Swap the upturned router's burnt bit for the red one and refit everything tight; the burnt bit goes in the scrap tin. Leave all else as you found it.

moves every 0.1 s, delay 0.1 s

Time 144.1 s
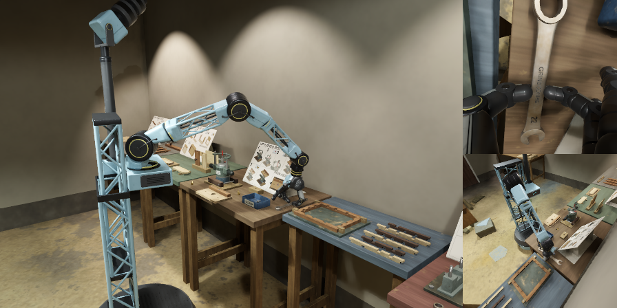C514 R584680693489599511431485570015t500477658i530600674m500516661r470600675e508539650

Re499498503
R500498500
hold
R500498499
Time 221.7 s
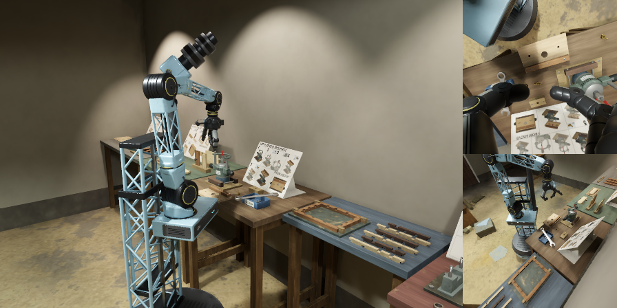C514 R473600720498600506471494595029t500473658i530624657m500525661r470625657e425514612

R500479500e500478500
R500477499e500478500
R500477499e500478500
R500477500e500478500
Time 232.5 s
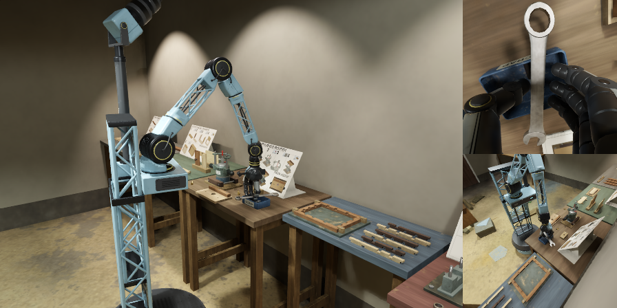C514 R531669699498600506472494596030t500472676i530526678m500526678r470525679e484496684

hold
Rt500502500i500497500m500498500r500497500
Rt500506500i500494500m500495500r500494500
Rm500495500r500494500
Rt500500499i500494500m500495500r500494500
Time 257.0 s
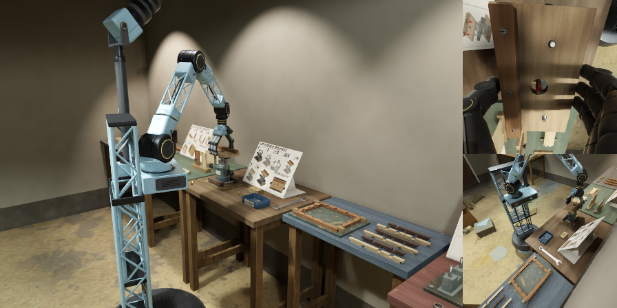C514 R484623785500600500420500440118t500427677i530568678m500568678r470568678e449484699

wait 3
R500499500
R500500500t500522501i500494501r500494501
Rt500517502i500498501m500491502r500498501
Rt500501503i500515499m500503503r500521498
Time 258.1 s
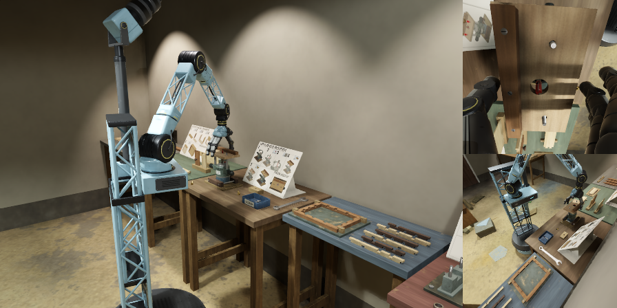C514 R484625785500600500420500440139t500418678i530608669m500581680r470602672e449485700

Rt500496499i500508493r500509493
Rt500496498r500507495
R500498500
R500491500t500498499
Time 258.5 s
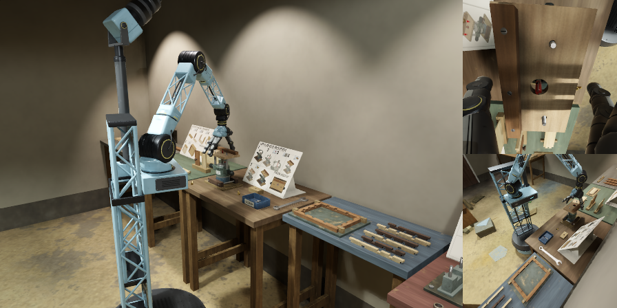C514 R484625785500600500420500440152t500409677i530623658m500590678r470622659e449485700

R500482500
R500469499e491489488
R500462499e489488486
R500471500
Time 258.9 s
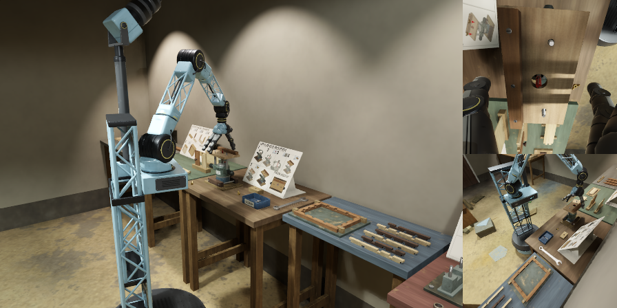C514 R484618785500600500420500440152t500407676i530624657m500590678r470624657e448483697

hold
hold
R500501500
hold
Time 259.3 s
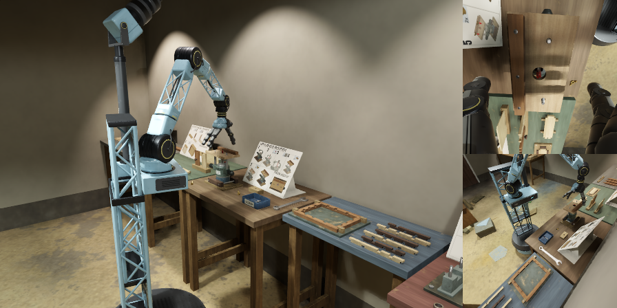C514 R484611785500600500420500440152t500407676i530624657m500590678r470624657e446481694

hold
Rt500498497m500503497
Rt500499499m500496501
Rt500515506m500486505
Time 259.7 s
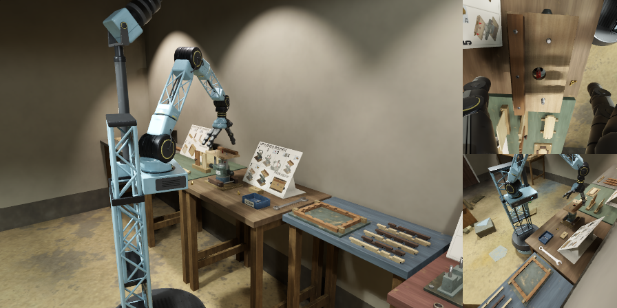C514 R484611785500600500420500440152t500407675i530624657m500591678r470624657e446481694

Rt500519507m500486505
Rt500516506m500486504
Rm500485503
Rt500506501m500485503
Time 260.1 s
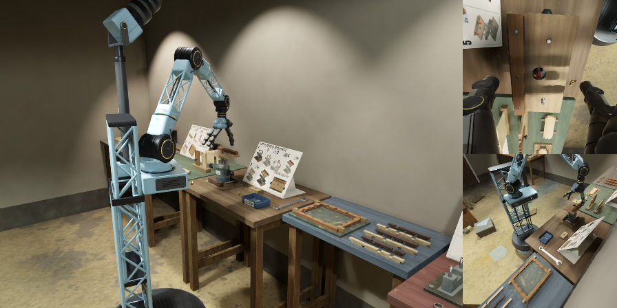C514 R484611785500600500420500440131t500422681i530624657m500577682r470624657e446481694

Rm500488502
Rt500504500m500491500
Rt500505500m500494500
Rt500506500m500495499
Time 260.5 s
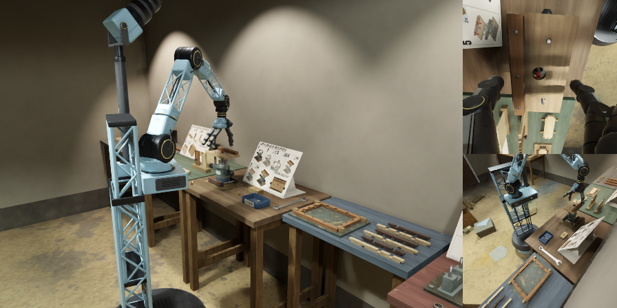C514 R484611785500600500420500440110t500427682i530624657m500561685r470624657e446481694

Rt500507500m500495499
Rt500507500m500495499
R507500488500503501500t500492494m500523494
R519501465499509501500t500494494m500521494
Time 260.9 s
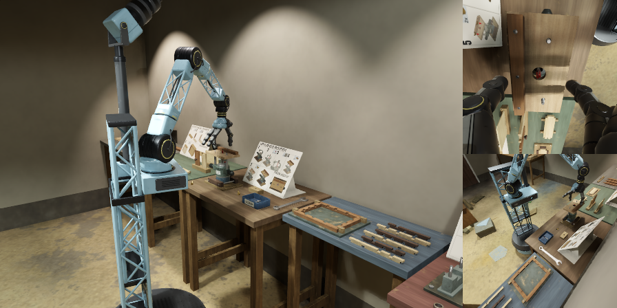C514 R484611785500600500420500440096t500435682i530624657m500554684r470624657e446481694

R529501446499514502500t500498495m500513495
R533501438499516502500t500505498m500498498
R531507442499516502500t500509499m500492499e505491477
R528518447499514502500t500510500m500490500e508496486
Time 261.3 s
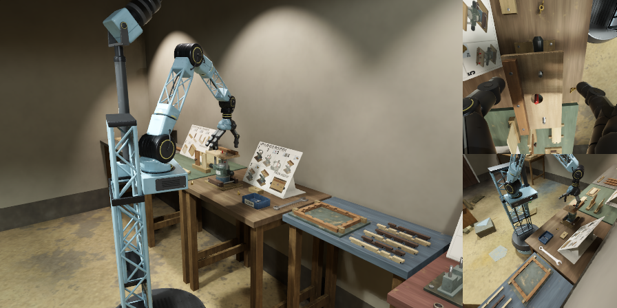C514 R494612767498600499411498454115t500432676i530624657m500571678r470624657e448476685

R523534457499511502500t500508500m500489500e514504498
R517550469499508501500t500504500m500489500
R512562478499506501500t500503500m500489500
R509565482499505500500t500504500m500489500
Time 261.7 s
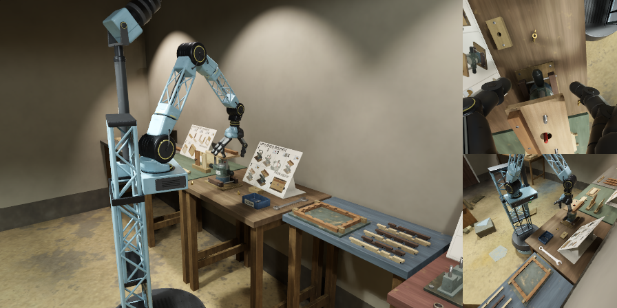C514 R503621751496600499405496468095t500441676i530624657m500560678r470624657e453477683

R510564482500505500500t500507500m500489500
R509563482500504500500t500508500m500488500e530528523
R508559485500504500500t500508500m500488500e529529522
R506552489500503500500t500509500m500488500e525528520
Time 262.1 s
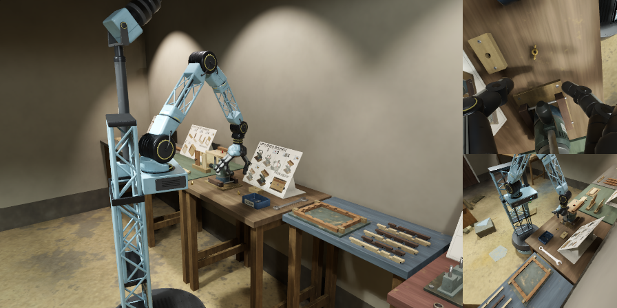C514 R508650742494600499403494476074t500447676i530624657m500545678r470624657e466488692

R503540492t500510500m500489500
R502527496t500511500m500489500
R500514499t500512500m500495500
Rt500512500m500495500
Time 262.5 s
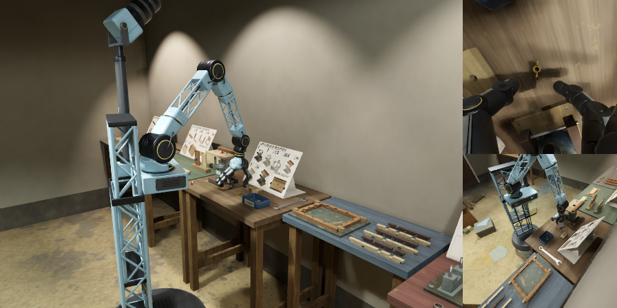C514 R509668739494600499403493478050t500457676i530624657m500531678r470624657e475498699

Rt500512499m500496500
Rt500505499i500499501m500490498r500499501
R500500500i500501500m500499500r500501500
Rt500504500m500501500
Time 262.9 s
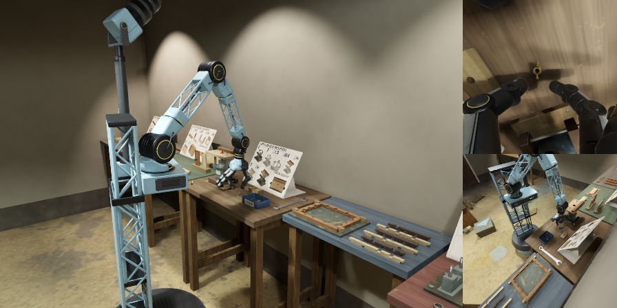C514 R509669739494600499403494478031t500470676i530624657m500524678r470624657e475498699

hold
Rt500503500
hold
hold
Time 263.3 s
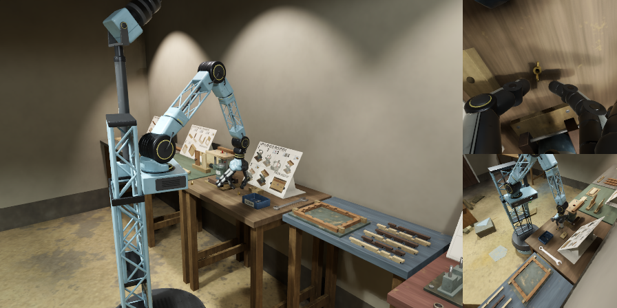C514 R509669739494600499403494478028t500473676i530625657m500525678r470624658e475498699

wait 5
R501510500t500503500m500497500
R501518500t500505500m500496500
R501520500m500496500
R501513501t500505500m500496500
R500506500t500505500m500496500
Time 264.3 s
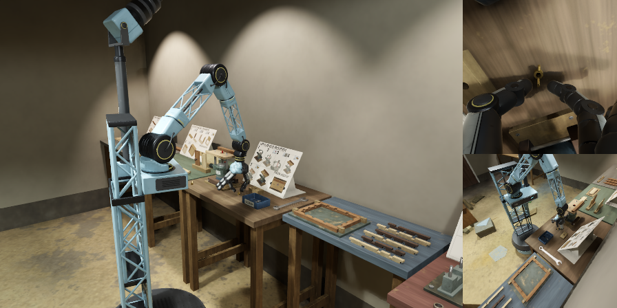C514 R510674739494600499403494478021t500477676i530625657m500521678r470624658e478502701

Rt500505500m500496500
Rt500505500m500496500
Rt500504500m500496500
Rt500504500m500496500
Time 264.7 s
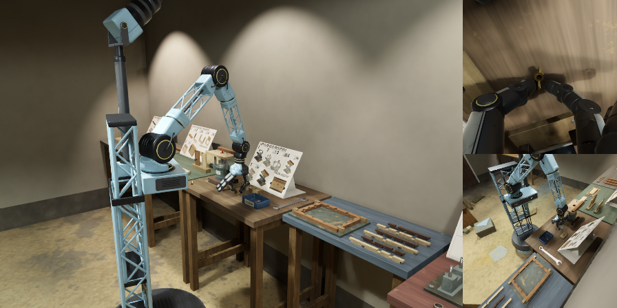C514 R510676739494600499403494478011t500482676i530625657m500517678r470624658e479503702

Rt500504500m500496500
Rt500504500m500496500
Rt500505500m500496500
Rt500505500m500495500
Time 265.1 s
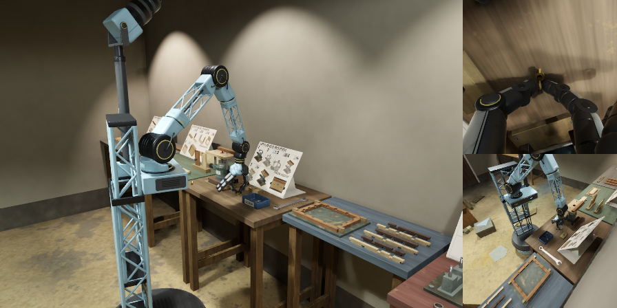C514 R510676739494600499403494478002t500486676i530625657m500512678r470624658e479503702

R500500500t500502499i500499501m500496498
Rt500504497i500495504m500491495r500497502
R500499500t500508496i500493506m500486493r500493506
R500496500t500508496i500493506r500491507
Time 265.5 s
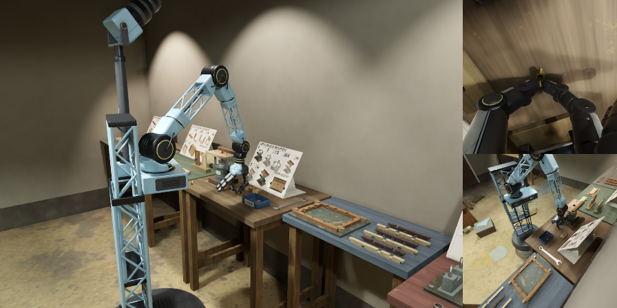C514 R510676739494600499403494478000t500488676i530624658m500511678r470623659e479503702

R500492500t500509496i500492506r500493505
R500488500i500492506r500495504
R500477500i500492506r500498501
R500461500t500508497i500492505e481475486
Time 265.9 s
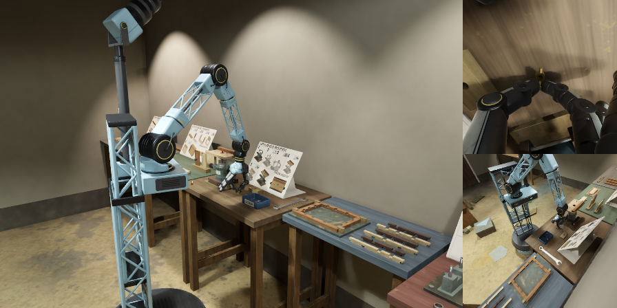C514 R510673740494600499403494478000t500488675i530614666m500510677r470608670e478502701

R499446501i500492505r500499500e473467480
R498437502500501500500i500494504r500495503e468464475
R496435509500504500500i500493504r500494504e466467476
R491436519500509501500i500496502r500494503e465472482
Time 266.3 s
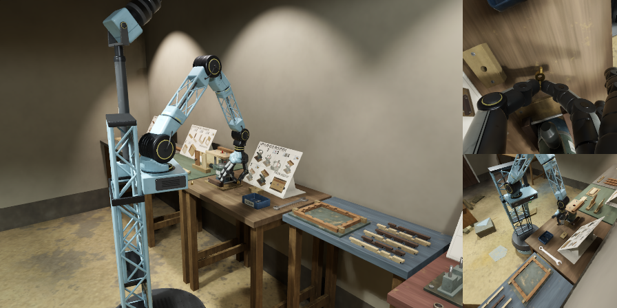C514 R509654740494600499403494478000t500488675i530605672m500510677r470607671e468490693

R486440529500514501500
R484442534500516501500i500498501
R483443536500517500500i500497501r500496502
R483443536500517500500
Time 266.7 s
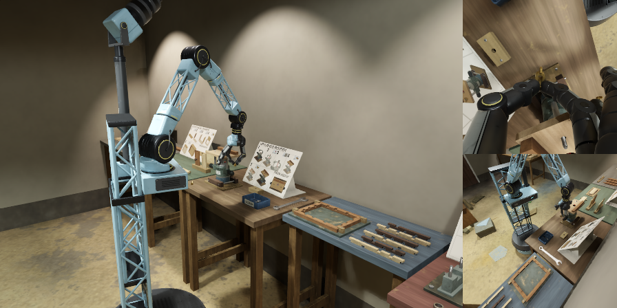C514 R504629750494600501400494495000t500488675i530600674m500510677r470600674e454479686

R480455542500519500500
R476475550501523501500i500497501r500497501e481502516
R478493545501521501500
R487500526
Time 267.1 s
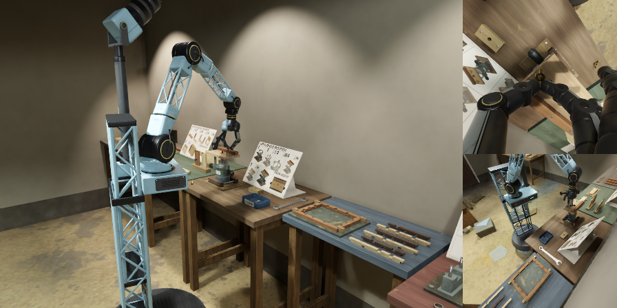C514 R496611766495600504403494522000t500488675i530597675m500510677r470597676e444476687

hold
hold
hold
R500501501
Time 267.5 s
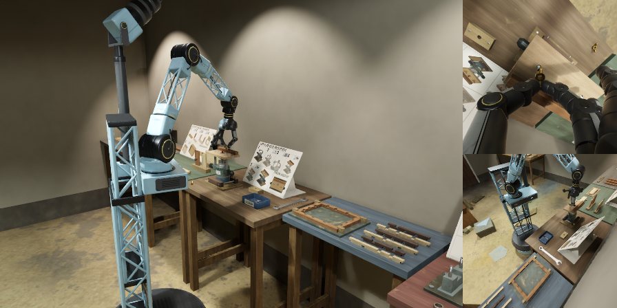C514 R493611773495600505405494532000t500488675i530595676m500510677r470595676e443477690

hold
R501500499
R501500499
hold
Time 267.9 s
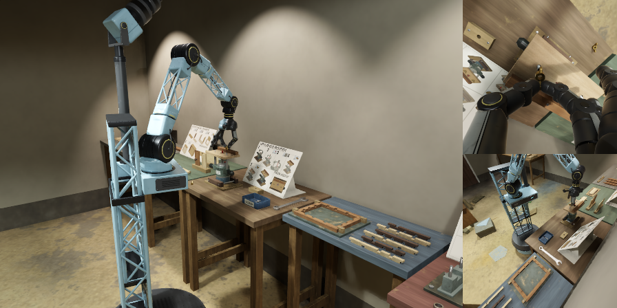C514 R493611773495600505405494531000t500488675i530595676m500510677r470595676e443477690

hold
hold
hold
R500508501498500500500
R500515502496500501500
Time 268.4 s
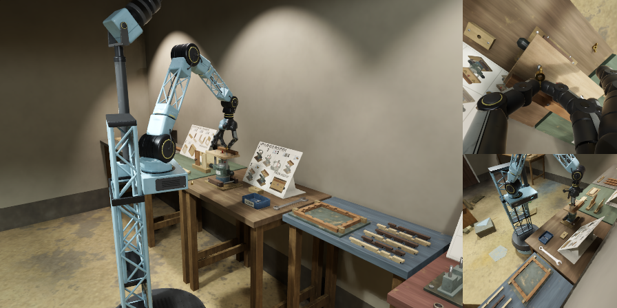C514 R493611773495600505405494531000t500488675i530595676m500510677r470595676e443477690

R500516502496500501500
R500510501
R499506499
R500506499
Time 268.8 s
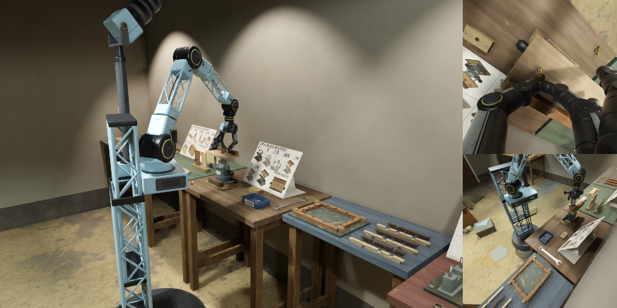C514 R493617773494600500405494532000t500488675i530595676m500510677r470595676e445480695

R500507500
R500507500
R500504499
hold
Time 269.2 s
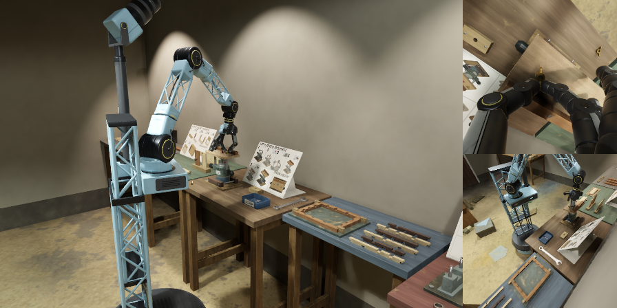C514 R493619773494600501405494531000t500488675i530595676m500510677r470595676e445481696

R500500500
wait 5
R499499500
hold
hold
Rt500496499m500503500r500499500
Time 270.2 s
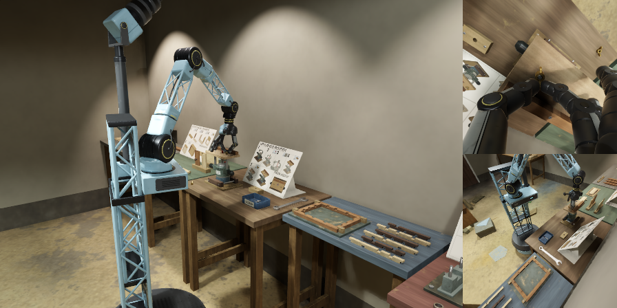C514 R493620773494600501405494532000t500488675i530595676m500510677r470595676e445481696

hold
hold
R500500500t500496499m500503500
Rt500496499
Rt500494500m500503499
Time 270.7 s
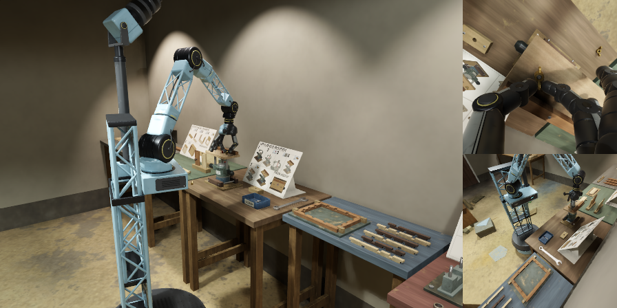C514 R493620773494600501405494531007t500483674i530595676m500513677r470594676e445481696

Rt500493501m500503499
Rt500492502m500504500
Rt500492501m500505501
Rm500505501
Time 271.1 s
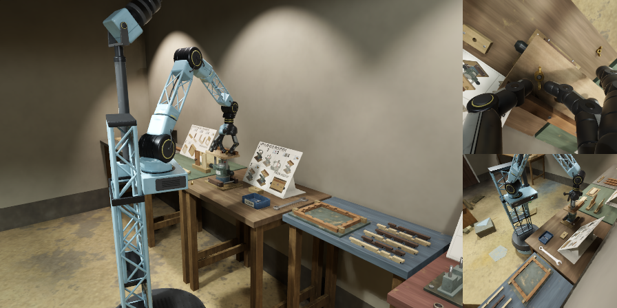C514 R493620773494600501405494531018t500476675i530595676m500517676r470594676e445481696

Rm500505501
Rm500505501
Rm500505501
R498499496500500498500i500530481m500504500r500525486
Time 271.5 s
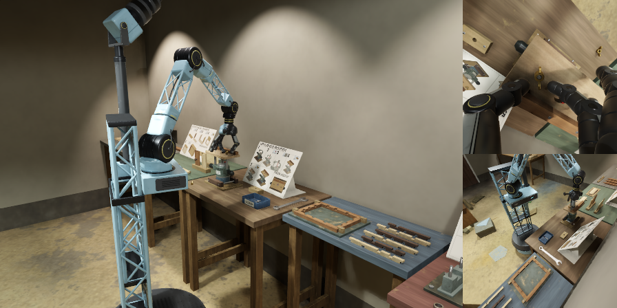C514 R493620773494600501405494531028t500471675i530595676m500523678r470594676e445481696

R494498490499500495500m500503500r500531481
R488497484499500494500r500519487
R481497481r500508493
R480499484r500505496
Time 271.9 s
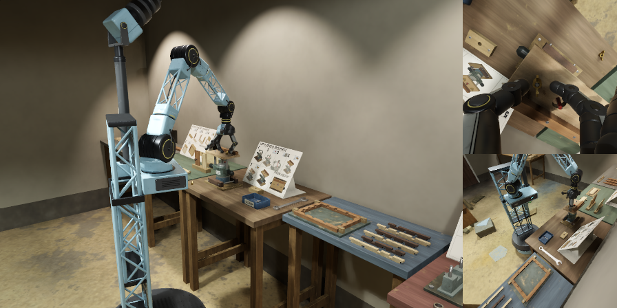C514 R490619769500600500405500532031t500471675i530623658m500526678r470618662e441479694

R482500491500500500500
R483500500r500505496
R483500507t500501500r500504496
R484500514t500502500e492502508
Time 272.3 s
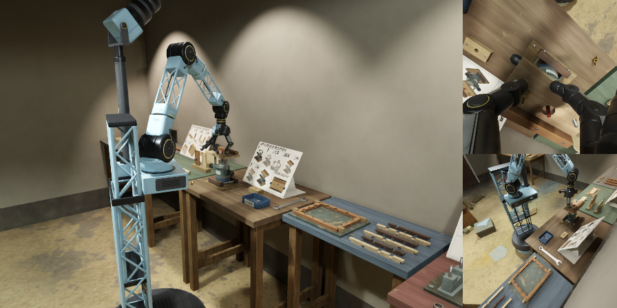C514 R484619766500600500405500532033t500469676i530624658m500526678r470622659e437476690

R488500520t500503500r500502498
R496500524
R506500524t500504500
R516500519
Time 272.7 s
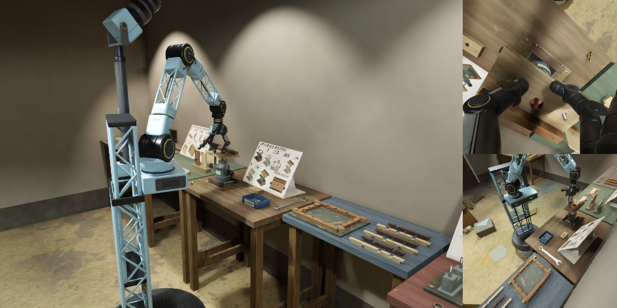C514 R479619774500600500405500532032t500471676i530624658m500527678r470625657e435477694

R523501511
R525501501
R524501491t500498500
R517500482t500496500
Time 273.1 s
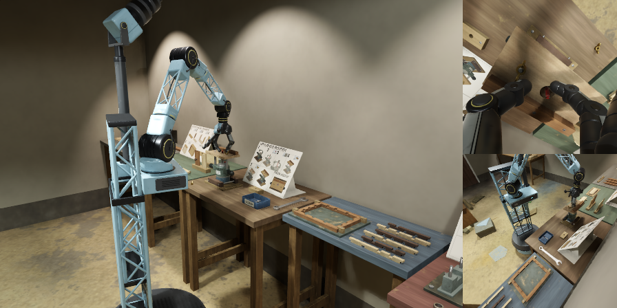C514 R486619778500600500405500532028t500475676i530624658m500527678r470625657e440481698

R509500476
R499500474t500495501
R489500477t500496501
R479500485t500497500e486491490
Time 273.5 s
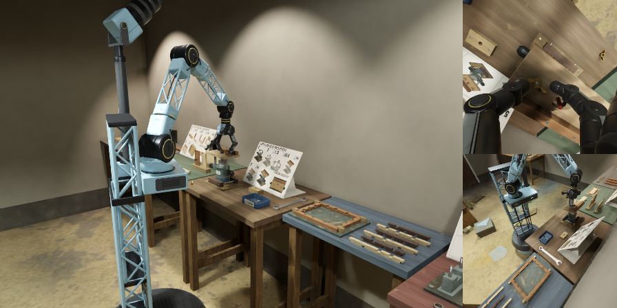C514 R490619769500600500405500532032t500471676i530624658m500527678r470625657e441479693

R474500494t500499500
R475500505
R480500515t500503499
R488500522
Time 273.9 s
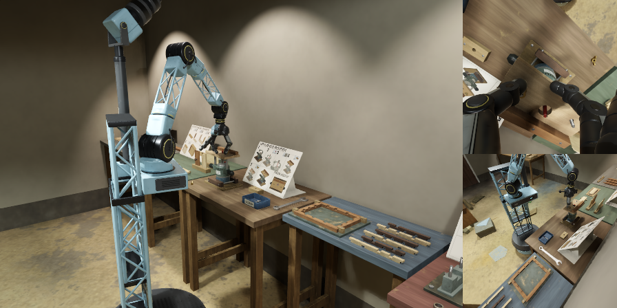C514 R481619767500600500405500532036t500467676i530624658m500527678r470625657e436476690

R496500525t500505499
R507500524
R517500519t500504500
R524500510t500502500
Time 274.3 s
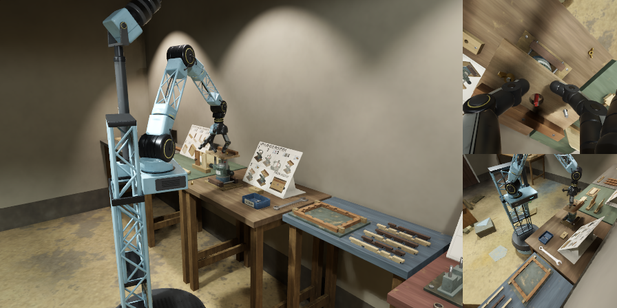C514 R481619776500600500405500532031t500472675i530624658m500527678r470625657e436479695

R526500500
R523501489
R517500480t500497501
R507500475t500496501e498492488
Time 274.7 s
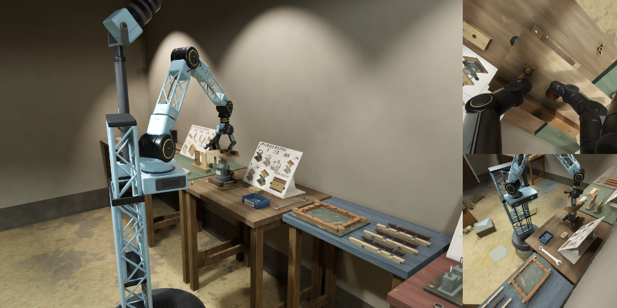C514 R489619777500600500405500532028t500475675i530624658m500527678r470625657e441481697

R497500474t500495501
R486500479t500495501
R478500486
R475500496
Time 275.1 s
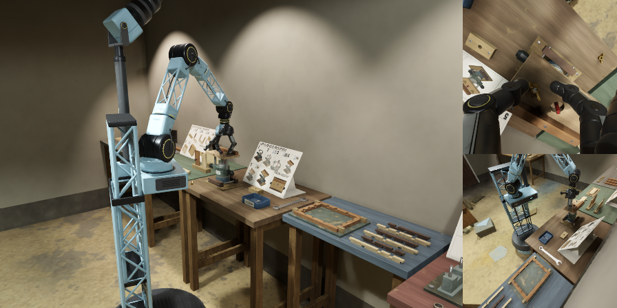C514 R488619767500600500405500532034t500469676i530624658m500527678r470625657e440477692

R475500507t500501500
R481500517t500503499
R488500523
R499500525t500505499
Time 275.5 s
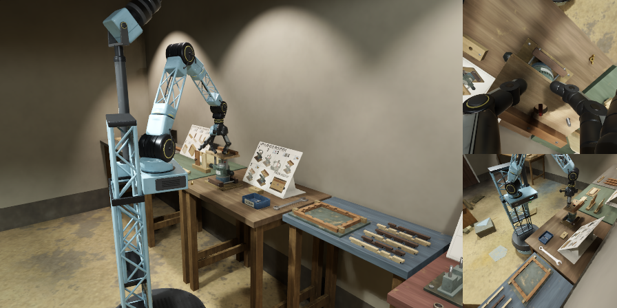C514 R480620770500600500405500532035t500468677i530624658m500527678r470625657e436476691

R509500524
R518500517t500504499
R524500508t500502500
R525501497
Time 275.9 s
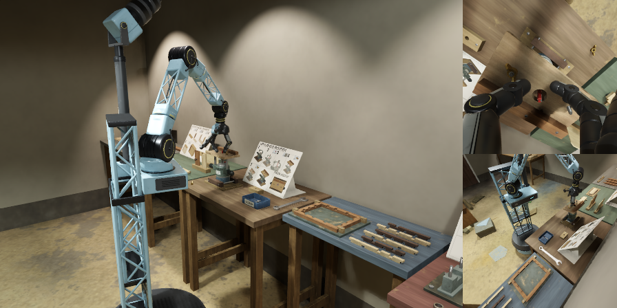C514 R483619778500600500405500532029t500474675i530624658m500527678r470625657e438480697

R523501487t500498501e506500497
R515500480t500496501
R506500475t500494501
R496500475t500494501
